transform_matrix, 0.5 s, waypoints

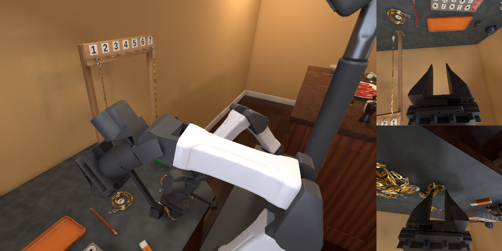R 316 120 804, 47 16 -87, -35 94 -2, 28. L 371 361 1111, 76 14 -63, -15 99 4, 32. Camera 30 572 1497, 42 -76 -50, -86 -50 4
right matrix: -0.811 -0.354 0.466 0.316 -0.316 0.935 0.160 0.120 -0.492 -0.017 -0.870 0.804; gripper: 0.028
left matrix: -0.631 -0.148 0.761 0.371 -0.065 0.988 0.138 0.361 -0.773 0.038 -0.633 1.111; gripper: 0.032

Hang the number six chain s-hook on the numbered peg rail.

right matrix: -0.834 -0.123 0.538 0.377 -0.105 0.992 0.064 0.118 -0.542 -0.004 -0.841 0.831; gripper: 0.025
left matrix: -0.630 -0.147 0.762 0.371 -0.063 0.988 0.138 0.361 -0.774 0.039 -0.632 1.111
